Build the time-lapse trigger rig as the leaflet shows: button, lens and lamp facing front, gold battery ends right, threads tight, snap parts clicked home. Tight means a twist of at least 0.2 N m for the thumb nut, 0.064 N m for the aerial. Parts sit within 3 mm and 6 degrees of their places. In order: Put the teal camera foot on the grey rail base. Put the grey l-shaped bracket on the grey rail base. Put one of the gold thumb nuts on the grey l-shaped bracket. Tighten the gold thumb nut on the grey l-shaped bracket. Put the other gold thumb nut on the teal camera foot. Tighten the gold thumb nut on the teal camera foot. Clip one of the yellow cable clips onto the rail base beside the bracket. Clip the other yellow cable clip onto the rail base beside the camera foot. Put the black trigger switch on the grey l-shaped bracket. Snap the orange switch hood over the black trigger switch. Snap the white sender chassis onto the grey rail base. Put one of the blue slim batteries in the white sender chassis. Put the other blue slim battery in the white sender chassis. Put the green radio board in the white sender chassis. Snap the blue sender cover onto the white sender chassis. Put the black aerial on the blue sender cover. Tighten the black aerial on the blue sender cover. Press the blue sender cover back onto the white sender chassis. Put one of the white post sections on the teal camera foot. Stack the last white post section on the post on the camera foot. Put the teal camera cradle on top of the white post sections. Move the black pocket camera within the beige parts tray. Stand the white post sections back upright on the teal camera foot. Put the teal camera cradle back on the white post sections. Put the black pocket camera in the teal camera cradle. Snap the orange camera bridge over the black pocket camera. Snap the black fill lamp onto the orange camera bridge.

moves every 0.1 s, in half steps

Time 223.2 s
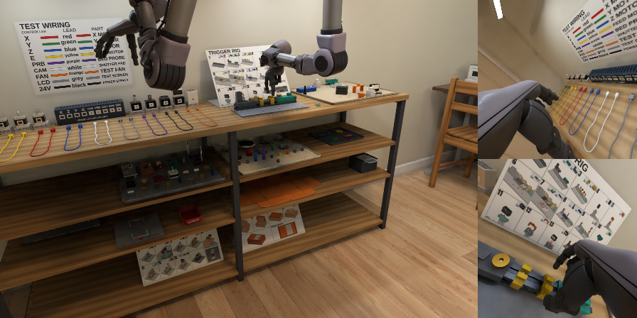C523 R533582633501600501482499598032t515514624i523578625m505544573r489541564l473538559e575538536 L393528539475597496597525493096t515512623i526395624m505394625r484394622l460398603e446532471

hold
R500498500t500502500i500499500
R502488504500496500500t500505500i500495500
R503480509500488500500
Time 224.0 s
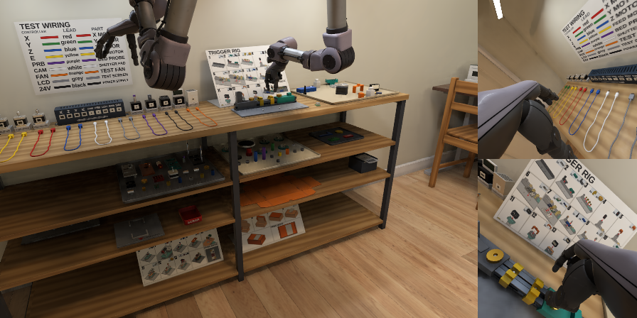C523 R536579639501600500459500591021t515521624i523570625m505543574r489540566l473538559e583537544 L393528539475597496597525493096t515512623i526395624m505394625r484394622l460398603e446532471

R514502530500464500500t500506499i499494499r500500499
R514502530500462500500t500499500i500500501r500499500
R514502530499464502500t500501500i500499500
R514502530499464502500t500499501i500503501r500500501
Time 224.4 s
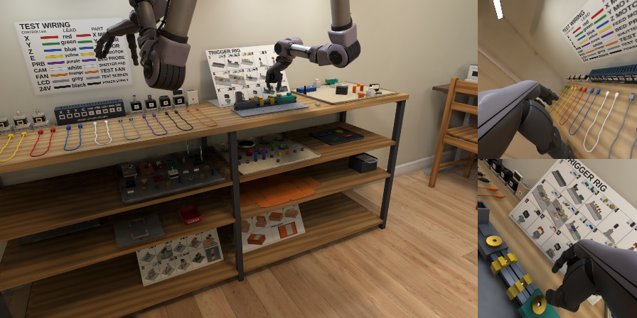C523 R538580645501600500435500576018t515523624i522568626m505543574r489539566l473538559e591533554 L393528539475597496597525493096t515512623i526395624m505394625r484394622l460398603e446532471

R514500530500464500500i500501500
R512502529500464500500
R514502530500464500500
R514502530499464502500
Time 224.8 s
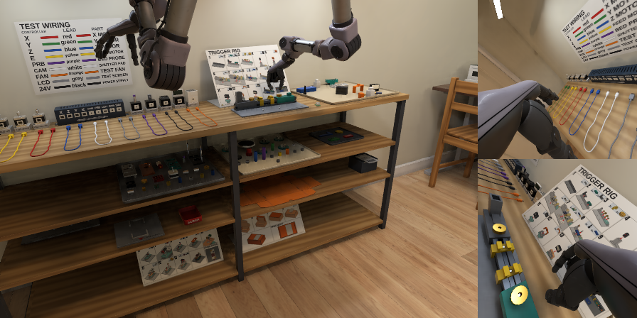C523 R541580652501600500417500556019t515523624i522570626m505543574r489540566l473538559e595528565 L393528539475597496597525493096t515512623i526395624m505394625r484394622l460398603e446532471

R514502530499464502500
R513500532500464500500
R512502529500466500500
R510506525500468500500
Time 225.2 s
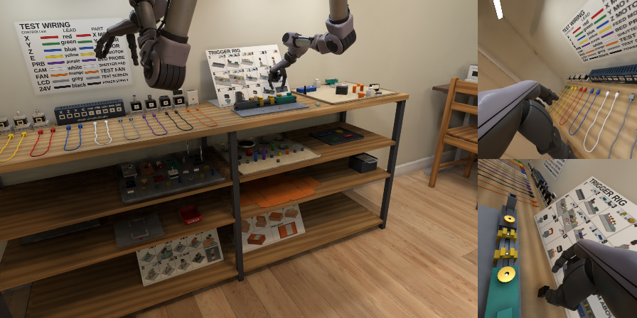C523 R544581658500600500406500533019t515523624i522570626m505543574r489540566l473538559e594523576 L393528539475597496597525493096t515512623i526395624m505394625r484394622l460398603e446532471

R508518517500478500500
R505528508500488500500
R502524501
hold
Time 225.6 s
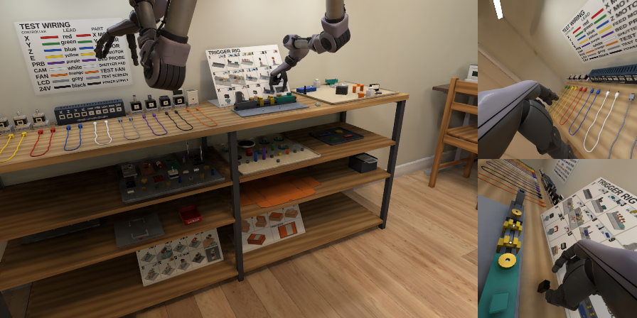C523 R545585660500600500403500525019t515523624i522570626m505543574r489540566l473538559e590521580 L393528539475597496597525493096t515512623i526395624m505394625r484394622l460398603e446532471

hold
hold
R499518497500498500500
R500534496
R499538497500498500500
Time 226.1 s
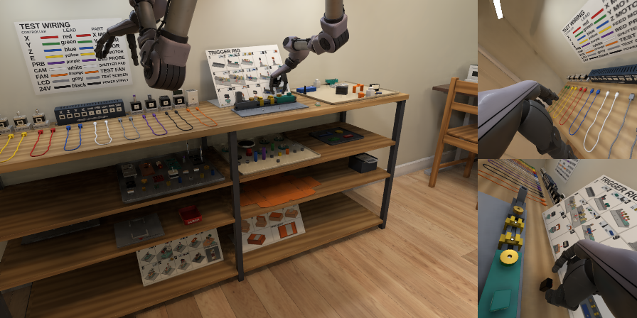C523 R545589659500600500403500524019t515523624i522570626m505543574r489540566l473538559e588522580 L393528539475597496597525493096t515512623i526395624m505394625r484394622l460398603e446532471

R500530500
R500516500
R500506500
hold
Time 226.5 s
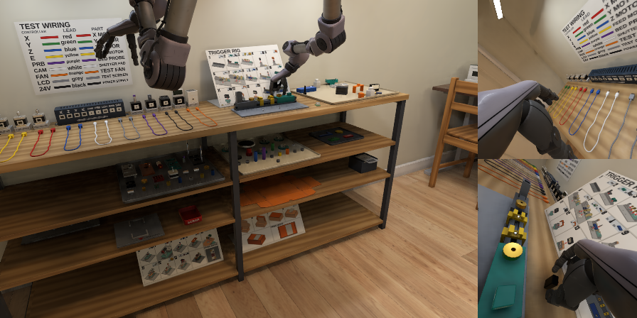C523 R545593659500600500403500524019t515523624i522570626m505543574r489540566l473538559e586522581 L393528539475597496597525493096t515512623i526395624m505394625r484394622l460398603e446532471

hold
R500500500500504500500t500502500i500498500
R500500500500506500500t500505500i500494500
Rt500505500
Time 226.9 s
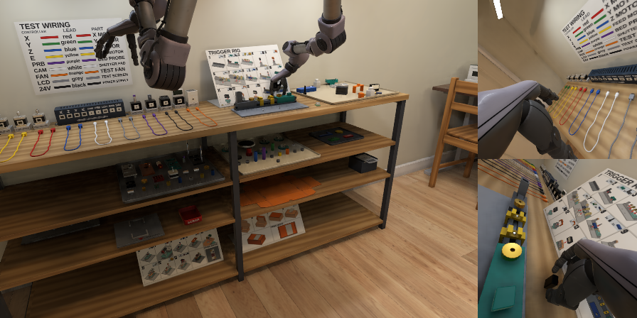C523 R545593659500600500403500526016t515525624i522567626m505543574r489540566l473538559e586522580 L393528539475597496597525493096t515512623i526395624m505394625r484394622l460398603e446532471

Rt500505500i500494500
Rt500505500i500494500
Rt500504500i500494500
Rt500504500i500494500
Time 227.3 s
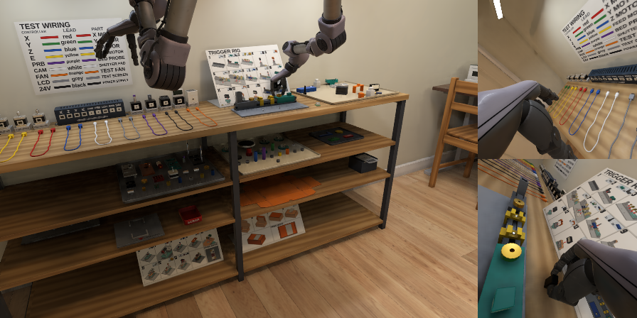C523 R545593659500600500403500526006t515530625i522560626m505543574r489540566l473538559e586522580 L393528539475597496597525493096t515512623i526395624m505394625r484394622l460398603e446532471

R500496500t500503499i500496499
R501482498t501511496i499488495m500500498r500500498l500500499
R500466500500502500500t502519493i499482491m500500497r500500497l500500497
R497456501500510500500t503522492i499480490m500500497r500500497
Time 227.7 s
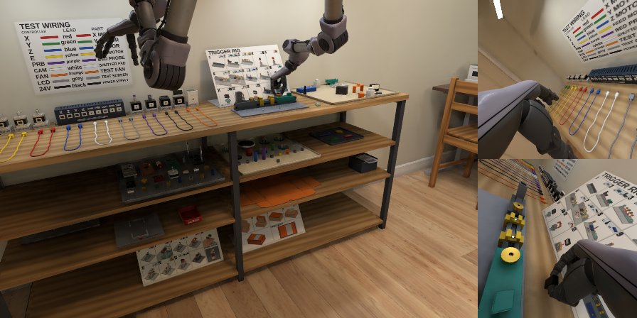C523 R545589659500600500404500527004t514532624i521558625m505543572r489540565l473538558e588522579 L393528539475597496597525493096t515512623i526395624m505394625r484394622l460398603e446532471

R494452501500518500500m500500497r500500497l500500498
R492452497498526499500m500500497r500500497l500500498
R491450499500532500500i498481492m500500497r500500497l500500498
R490450501500534500500t506521493m500500497r500500497l500500498
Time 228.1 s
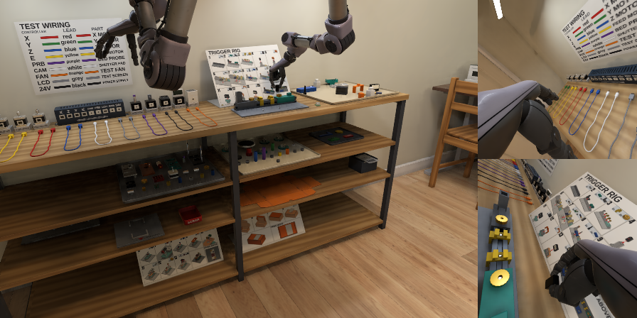C523 R543579659501600500410500544003t513533624i521557625m505544568r489540561l473538555e593523575 L393528539475597496597525493096t515512623i526395624m505394625r484394622l460398603e446532471

R488450500499534502500
R488450500499536502500t506520493i498480491m500500497r500501497l500501498
R488452500500536500500
R488454500500534500500
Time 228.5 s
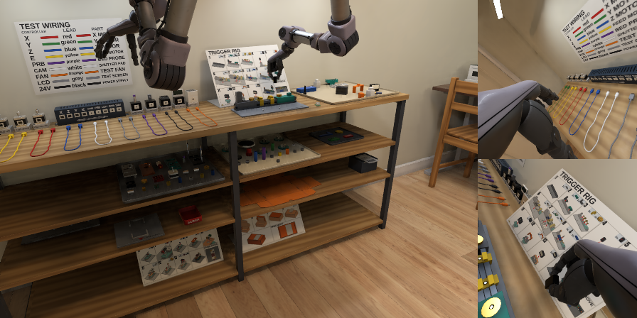C523 R541569659500600500422500563003t513533624i521558625m505544565r488541558l473538553e595525572 L393528539475597496597525493096t515512623i526395624m505394625r484394622l460398603e446532471

R491456499500530500500m500501498r500501499l500501499
R493466500500522500500
R496478500500514500500
R497490501500508500500t506520493r500501499l500501499
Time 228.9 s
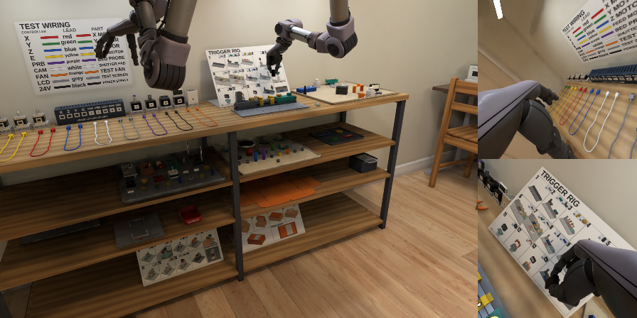C523 R539560659500600500437500578003t513533624i521558625m505545563r488542557l472539552e593526570 L393528539475597496597525493096t515512623i526395624m505394625r484394622l460398603e446532471

hold
hold
hold
B500506497
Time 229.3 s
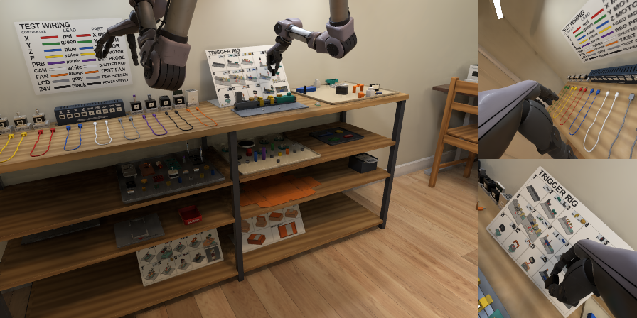C523 R539560659500600500438500579004t514533624i521558625m505545563r488543556l472540551e593526570 L393528539475597496597525493096t515512623i526395624m505394625r484394622l460398603e446532471

B500516493
B500529488
B499541483
R497500498 B499550478
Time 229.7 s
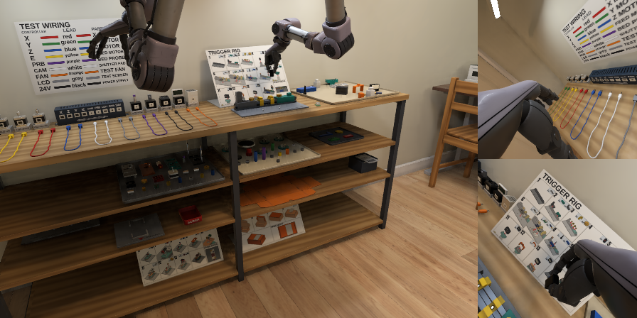C523 R536560652500600500441500581004t514533624i521558625m505545563r488543556l472540551e587526562 L386528537475597497596525490096t515512623i526395624m505394625r484394622l460398603e436532467

B500557475
B501563473
B500566472
B500567471
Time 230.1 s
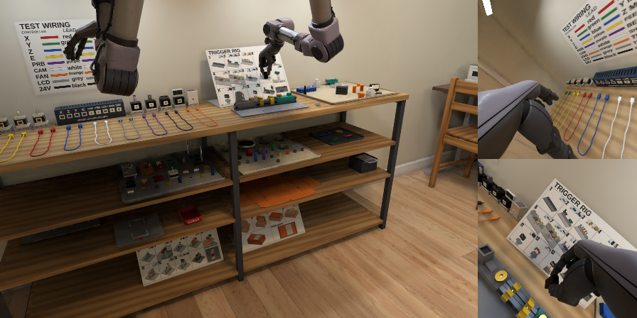C523 R527560637500600500447500585004t514533624i521558625m505545563r488543556l472540551e571526542 L368528533474597499595525482096t515512623i526395624m505394625r484394622l460398603e413532460

B500565472
B500560475
B500554477
Rt507520493 B500545480
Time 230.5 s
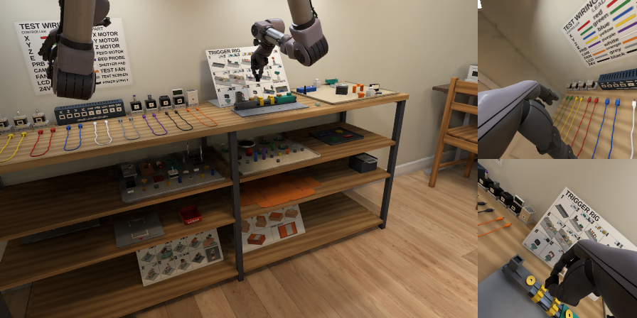C523 R516560621500600500454500589004t514533624i521558625m505545563r488543556l472540551e553526524 L350528531474597501593525475096t515512623i526395624m505394625r484394622l460398603e390532454

B500534485
B500524489
B500511495
hold
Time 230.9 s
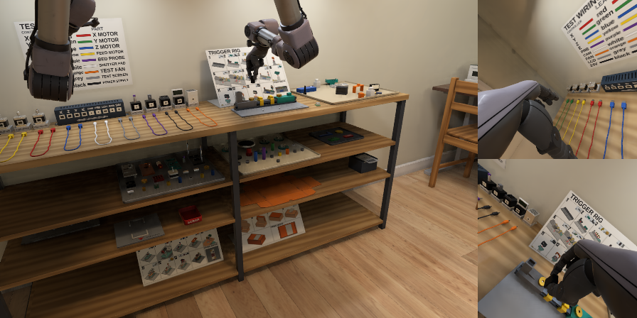C523 R512560615500600500457500590004t516532624i521558625m505545563r488543556l472540551e545526517 L342528530474597502593525472096t515512623i526395624m505394625r484394622l460398603e379532453

hold
hold
hold
hold
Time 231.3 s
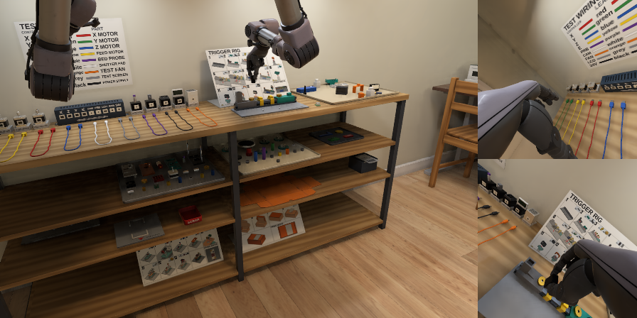C523 R512560615500600500457500590004t517532624i521558625m505545563r488543556l472540551e545526517 L343528530474597502593525472096t515512623i526395624m505394625r484394622l460398603e380532453

R497500501500508500500t503520493
R494502501500516500500
R490502501500526500500
R490502501500532500500
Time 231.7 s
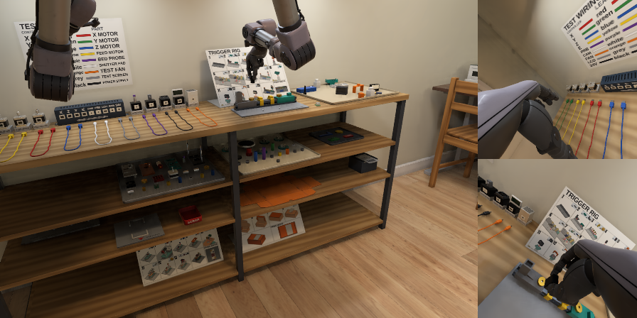C523 R511560615500600500467500594004t516533624i521558625m505545563r488543556l472540551e541528516 L343528530474597502593525472096t515512623i526395624m505394625r484394622l460398603e380532453

R489504502500536500500
R489506502500538500500
R486504503501536498500
R486504503499536497500
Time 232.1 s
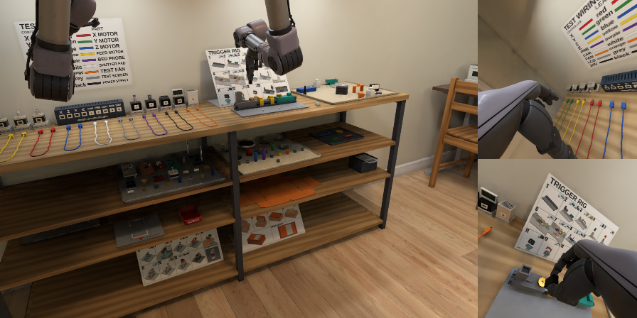C523 R509561616499600500493500600004t515533624i521558625m505545563r488543556l472540551e531531515 L343528530474597502593525472096t515512623i526395624m505394625r484394622l460398603e380532453

R486504503498538499500
R487502501500538500500
R487504501501538498500
R487504501499538497500
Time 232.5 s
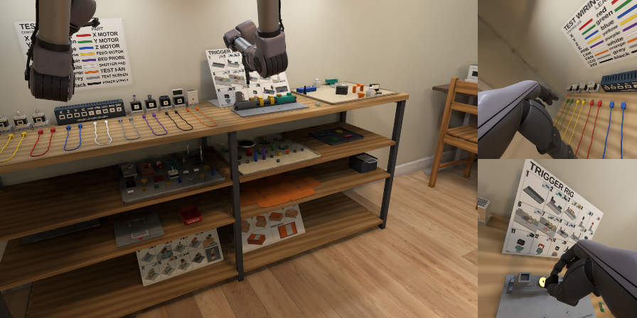C523 R506562616500600500522500598004t515533624i521558625m505545563r488543556l472540551e520533515 L343528530474597502593525472096t515512623i526395624m505394625r484394622l460398603e380532453

R486504503500538500500
R489504502500538500500
R487504501500536500500
R486504503498536499500
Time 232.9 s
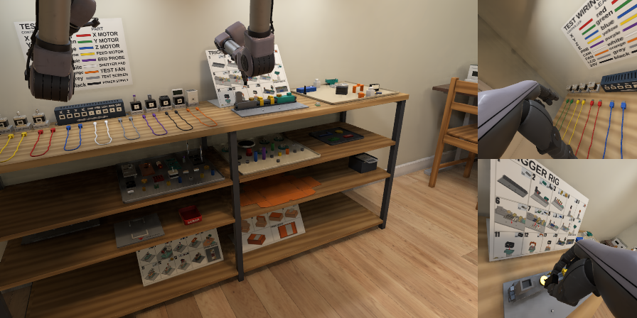C523 R504562617500600500545500589004t515533624i521558625m505545563r488543556l472540551e510532517 L343528530474597502593525472096t515512623i526395624m505394625r484394622l460398603e380532453

R486504503498538499500
R489504502501538498500
R489502502501538498500
R487502501500538500500
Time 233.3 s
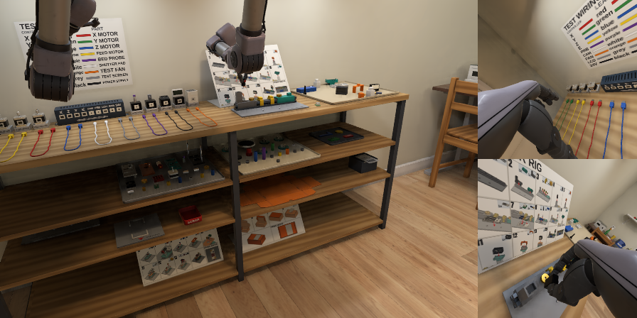C523 R501563617500600500570500571004t515533624i521558625m505545563r488543556l472540551e502530521 L343528530474597502593525472096t515512623i526395624m505394625r484394622l460398603e380532453

R486504503500538500500
R487504501498536499500
R489504502498538499500
R488504504500538500500
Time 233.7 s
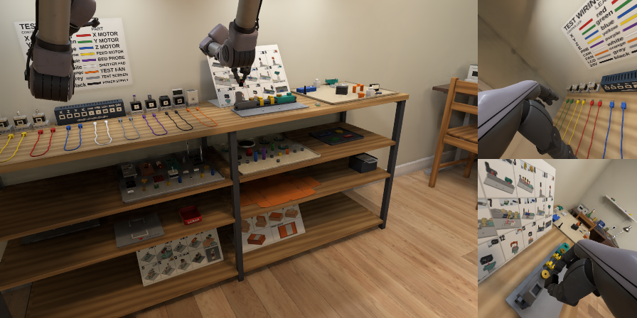C523 R498564618500600500587500549004t515533624i521558625m505545563r488543556l472540551e496526526 L343528530474597502593525472096t515512623i526395624m505394625r484394622l460398603e380532453

R486504503500538500500
R487504501498538499500
R489502502498536499500
R489504502500532500500
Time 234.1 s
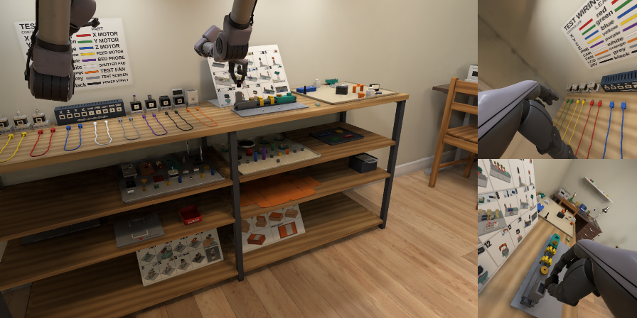C523 R496565618500600500597500526004t515533624i521558625m505545563r488543556l472540551e491520533 L343528530474597502593525472096t515512623i526395624m505394625r484394622l460398603e380532453

R492512502500522500500
R496522500500512500500
R498518499
R500506500500502500500
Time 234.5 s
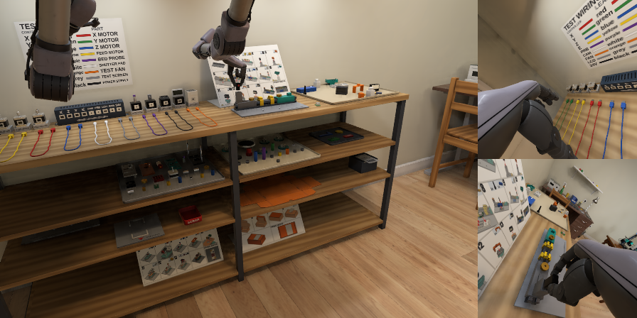C523 R494568618500600500599500512004t515533624i521558625m505545563r488543556l472540551e489518536 L343528530474597502593525472096t515512623i526395624m505394625r484394622l460398603e380532453

hold
hold
R501504498499500497500
R499506497500500493500
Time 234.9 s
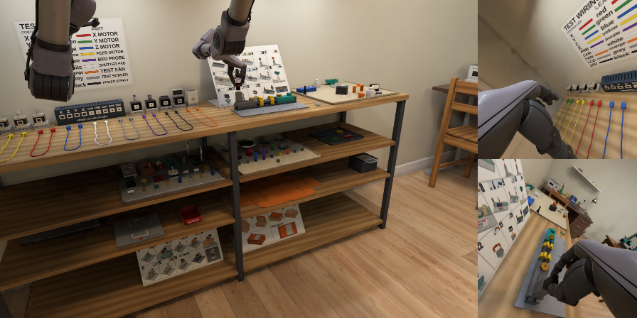C523 R495568618501600500599499511004t515533624i521558625m505545563r488543556l472540551e489517536 L343528530475597502593525472096t515512623i526395624m505394625r484394622l460398603e380532453

R498506499
R500506500
R502506501
R500508500500502500500
